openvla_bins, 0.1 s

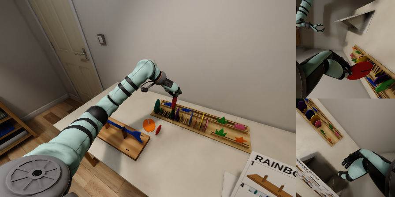R 551 78 254, -20 96 20, 46 -9 88, 18, tips 13 24 104, 18 55 105, 3 55 105. L 134 -18 586, 35 41 84, -84 -25 48, 1, tips 13 -32 104, 18 -45 105, 3 -45 105. Base. Head 30 33. Camera 1403, -5 -78 -62

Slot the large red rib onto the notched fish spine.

128 128 128 128 128 128 57 128 128 128 128 128 128 128 128 128 109 130 131 128 128 128 0 128 128 128 128 128 128 128 128 128 128 128 128 128 128
